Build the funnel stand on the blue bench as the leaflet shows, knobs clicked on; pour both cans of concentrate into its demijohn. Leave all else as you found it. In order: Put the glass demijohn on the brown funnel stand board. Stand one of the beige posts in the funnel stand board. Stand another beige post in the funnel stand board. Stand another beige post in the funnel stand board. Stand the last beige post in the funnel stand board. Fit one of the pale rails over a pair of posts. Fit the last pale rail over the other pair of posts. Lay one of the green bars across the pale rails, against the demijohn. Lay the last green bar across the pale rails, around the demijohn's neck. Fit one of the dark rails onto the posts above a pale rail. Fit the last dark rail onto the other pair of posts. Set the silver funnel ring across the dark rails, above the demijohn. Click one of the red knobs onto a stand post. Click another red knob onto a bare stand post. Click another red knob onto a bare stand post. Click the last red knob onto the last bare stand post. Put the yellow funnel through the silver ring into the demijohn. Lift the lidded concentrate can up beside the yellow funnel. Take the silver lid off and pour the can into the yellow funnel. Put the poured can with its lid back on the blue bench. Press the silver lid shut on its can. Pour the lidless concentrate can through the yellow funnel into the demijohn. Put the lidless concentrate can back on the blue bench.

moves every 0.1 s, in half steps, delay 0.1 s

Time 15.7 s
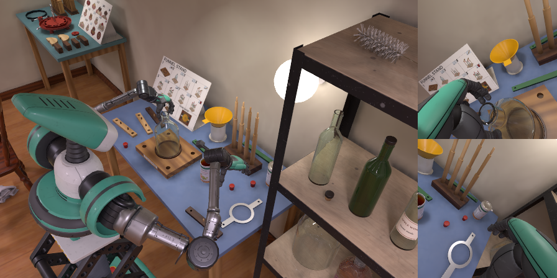C541 R526764494499600500573501568096t515488623i521606624m504606625r487607622l472604602e500745397 L451765597500600500440500420056t515489624i523418625m507417625r490460566l478461559e358753572

hold
R492490482499502499500 L500480500
R486478459497506500500 L500460500
R476460434496508499500 L500450500501496496500
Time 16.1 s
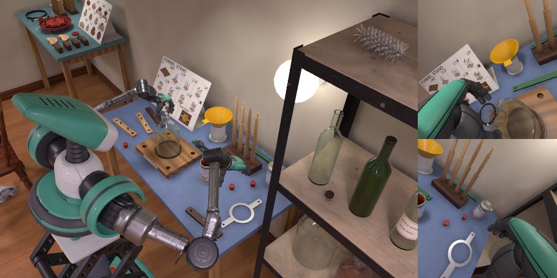C541 R525762490500600499575501567096t515488623i521606624m504606625r487607622l472604602e499743394 L451762597500600500440500420056t515489624i523418625m507417625r490460566l478461559e360752573

R469450419494508500500 L501456499500494492500
R463442411494508500500 L510464501497488486500
R461440412 L517470505496484480500
R460438414497504500500 L527478509495480476500
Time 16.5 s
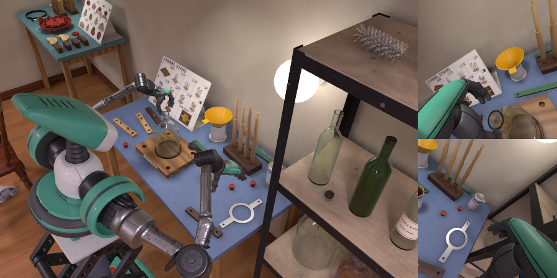C541 R518752474500600496578502563096t515488623i521606624m504606625r487607622l472604602e492729378 L454754598509600498446504416056t515489624i523418625m507417625r490460566l478461559e362751573

R459436415 L532488510495478473500
R456434415501498501500 L536498511493478472500
R456438415503496503500 L537506510495480470500
R457446411506494503500 L531510507496484477500
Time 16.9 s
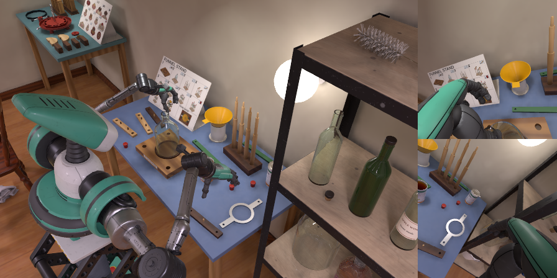C541 R509738455501600496577502563096t515488623i521606624m504606625r487607622l472604602e469707362 L462753600531595497462509408056t515489624i523418625m507417625r490460566l478461559e365754572

R457458411506492503500 L524510503498488485500
R466472422506490503500 L513506501500494492500
R475486441503492503500
R489494468
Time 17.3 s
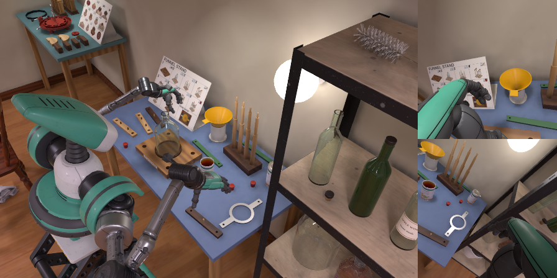C541 R503733440500600500574500568096t515488623i521606624m504606625r487607622l472604602e447709353 L465754600536593498466511407056t515489624i523418625m507417625r490460566l478461559e365756571

hold
hold
hold
hold
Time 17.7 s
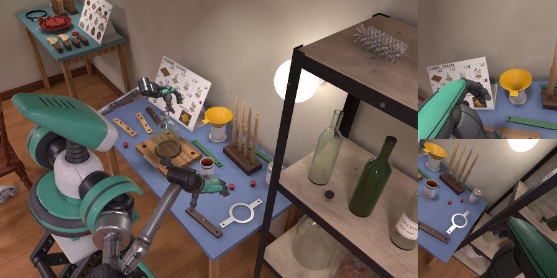C541 R503733440499600499574501568096t515488623i521606624m504606625r487607622l472604602e445710353 L465754600536593498466511407056t515489624i523418625m507417625r490460566l478461559e365756571

hold
hold
R499498499
hold
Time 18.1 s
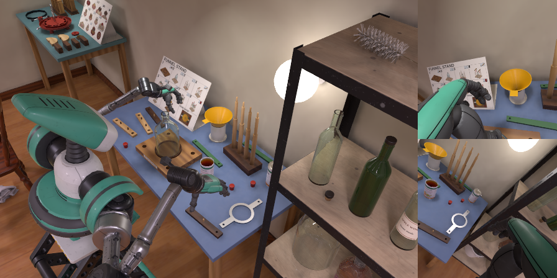C541 R502733440499600499574501568096t515488623i521606624m504606625r487607622l472604602e445710353 L465754600536593498466511407056t515489624i523418625m507417625r490460566l478461559e365756571

hold
hold
B503498499
B510494495
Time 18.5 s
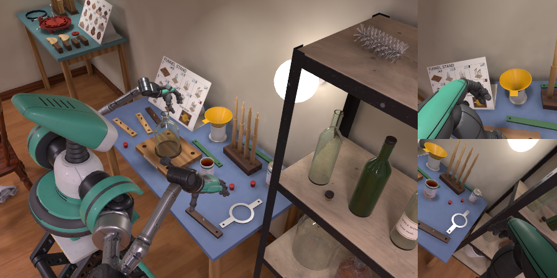C541 R503732440500600499574501568096t515488623i521606624m504606625r487607622l472604602e446710353 L465754600536593498466511407056t515489624i523418625m507417625r490460566l478461559e366756571

B519487489
B528481483
L510502501499500501500 B534476481
B535476480
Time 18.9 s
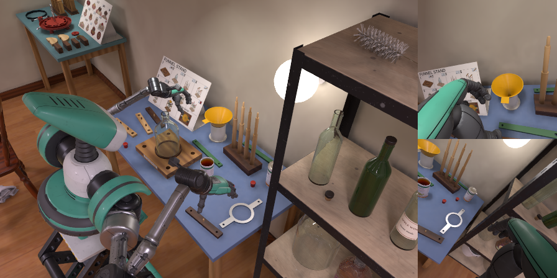C541 R514732437499600499576501565096t515488623i521606624m504606625r487607622l472604602e453710352 L483754599536593496462511408056t515489624i523418625m507417625r490460566l478461559e382756573

R503500500 B531478482
B524484486
B514490492
hold
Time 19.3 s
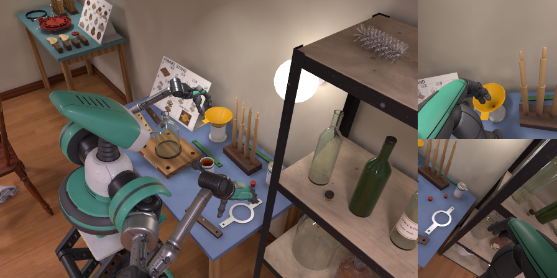C541 R527733434499600499579501561096t515488623i521606624m504606625r487607622l472604602e461710351 L502755597535594494458510410056t515489624i523418625m507417625r490460566l478461559e399756575

hold
hold
hold
hold
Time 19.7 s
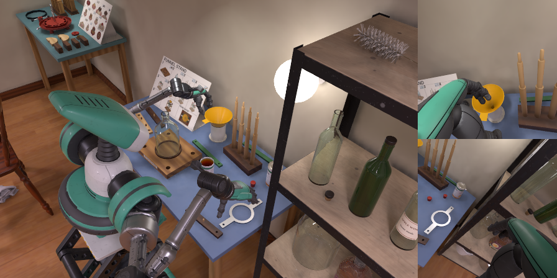C541 R526732433499600499579501561096t515488623i521606624m504606625r487607622l472604602e461710351 L501754596535593494458510410056t515489624i523418625m507417625r490460566l478461559e400756575

hold
hold
hold
L504512501498496493500t500495500i500505500m500505500
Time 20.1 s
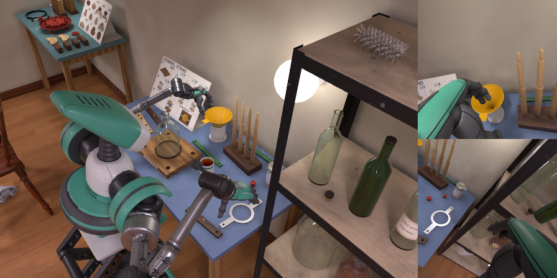C541 R526732433499600499579501561096t515488623i521606624m504606625r487607622l472604602e462710351 L501754596535593494458510410056t515489624i523418625m507417625r490460566l478461559e400756575

L513526503496490486500
L522544504493482479500t499495500i500505500m500505500
L529550505493478474500t499496500i500505500m500505500
L532558505492476468500t500496500
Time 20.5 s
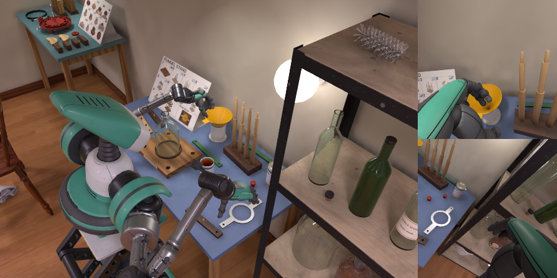C541 R526732433499600499579501561096t515488623i521606624m504606625r487607622l472604602e461710351 L506763598550587495472511405043t515483624i523425625m507425625r490460566l478461559e399762572

L532558505490474467500t500501500i501500500m499500500
L533556506490474467500t501492499i500503499m500503499r500500499
L536554506492476468500t500499500i500501500m500501500r500501500
L538556504492476468500t500496500i500502500m500502500r500500499
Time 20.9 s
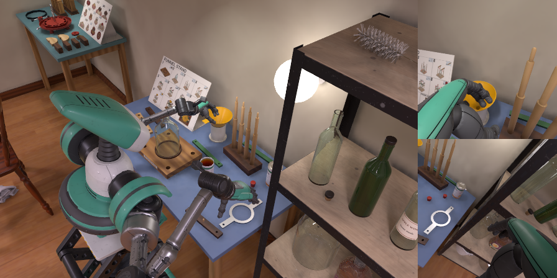C541 R526732433499600499579501561096t515488623i521606624m504606625r487607622l472604602e461710351 L514774599568573501491509401036t515479624i524427625m506427625r490460566l478461559e399772566

L539554502491476470500t501489498i500506499m500506499r500500497l501499498e518538464
L542552505491476470500t500501500i500499500m500500501r500499500l501500501e525534461
L542546505491476470500m500498501r500500501e532530459
L536538503493480474500r500500502
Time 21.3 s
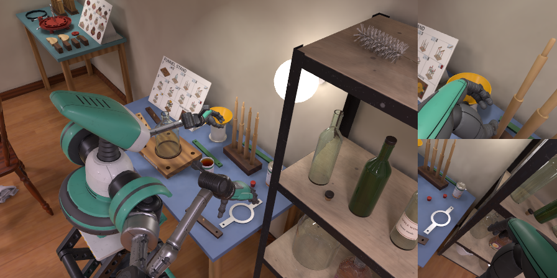C541 R526732433499600499579501561096t515488623i521606624m504606625r487607622l472604602e461710351 L522783600580560507507503400034t515477624i524428625m506428625r490460565l479461559e404779558

L527524501495484481500m500499500
L514512501
hold
hold
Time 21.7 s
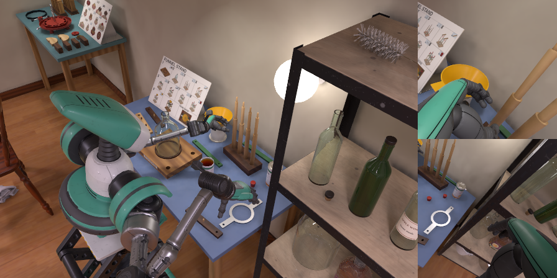C541 R526732433499600499579501561096t515488623i521606624m504606625r487607622l472604602e461710351 L526786601584553512514500401038t515479624i524427625m506427625r490460566l479461560e407781554

hold
L513506503
L526514505
L536520506
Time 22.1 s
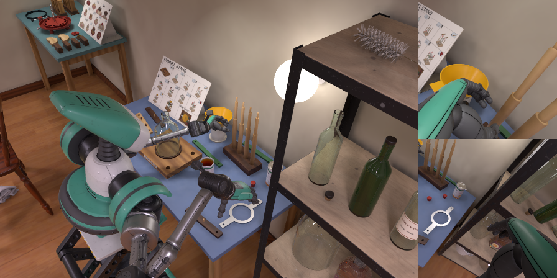C541 R526732433499600499579501561096t515488623i521606624m504606625r487607622l472604602e461710351 L528787601584553512514500401038t515479624i524427625m506427625r490460566l479461560e410780553

L536520506t500498501i500502501m500503500
L530520503t500492501i500507501m500509500
L524516501t500488500i500512500m500512500
L514510501t500488500i500513500m500511500
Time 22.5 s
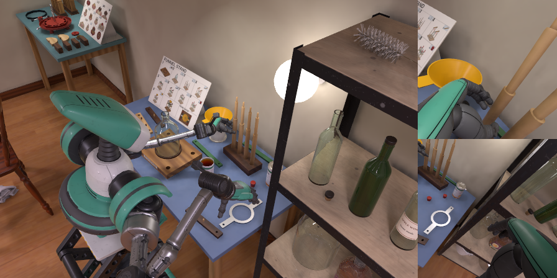C541 R526732433499600499579501561096t515488623i521606624m504606625r487607622l472604602e461710351 L535791602584553512514500401023t515473625i524433626m506435626r490460566l479461560e416779551

Lt500494499i500504499m500502499r500500499l500500499
Lt501488496i499505498m500504497r500500497l500500498
Lt502480492i498508496m499508495l501500497
L500498500t502481493i498510496m499509496r500500497
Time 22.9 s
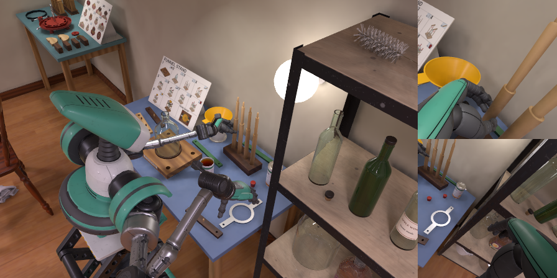C541 R526732433499600499579501561096t515488623i521606624m504606625r487607622l472604602e461710351 L536792602584553512514500401016t515468624i524437625m506437625r490460564l479461558e417779551

Lt502481493i499512496m499510496r500500497l501500497
Lr500500497
Lr500500497l500500498
Lm500509497r500500497l500500498
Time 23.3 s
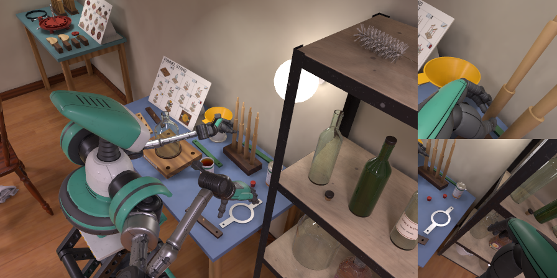C541 R526732433499600499579501561096t515488623i521606624m504606625r487607622l472604602e461710351 L536792602584553512514500401015t515468624i524437625m505439624r490460560l479461555e417779551

hold
Lr500499497l500499498
L500498500
hold
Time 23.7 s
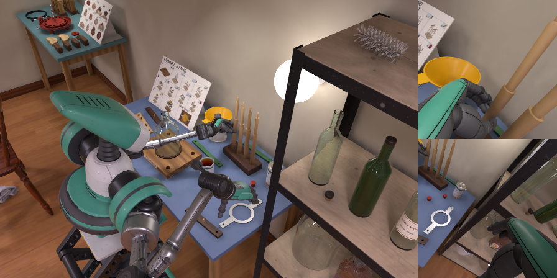C541 R526732433499600499579501561096t515488623i521606624m504606625r487607622l472604602e461710351 L536792602584553512514500401015t515468624i525437625m506439625r490459557l479460552e417779551

Lr500499499l500499499
hold
hold
L500482500r499499499l500499499
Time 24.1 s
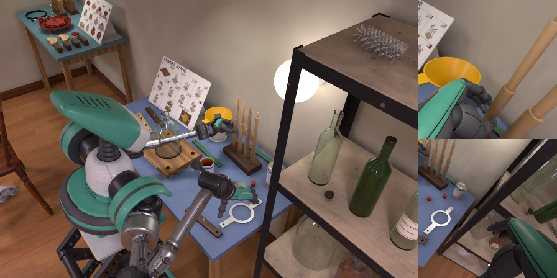C541 R526732433499600499579501561096t515488623i521606624m504606625r487607622l472604602e461710351 L536792602584553512514500401015t515468624i525437625m506439625r490458556l478459551e417779551

L500462500
L500444500e503486515
L496438499e499484517
L478428498500502500500e486488522
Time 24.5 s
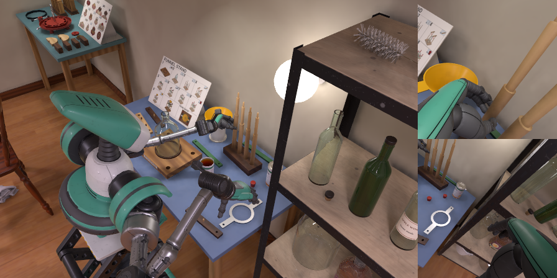C541 R526732433499600499579501561096t515488623i521606624m504606625r487607622l472604602e461710351 L535781602584553512514500401015t515468624i525437625m506439625r490458556l478458551e417777554

L458422498499506502500e469492527
L434424497499508502500e448498533
L417428499499510502500
L406436503500510503500
